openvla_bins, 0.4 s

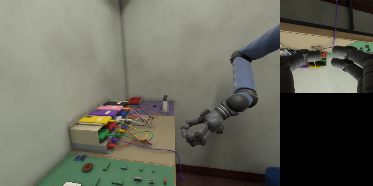R 195 194 611, -80 58 14, -2 22 -98, 22, tips 0 -23 159, 15 21 160, -15 22 160. Base. Camera 1200, -5 -97 -23

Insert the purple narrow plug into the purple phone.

142 182 123 128 119 153 37 128 128 128 128 128 128 128 128 128 128 128 128
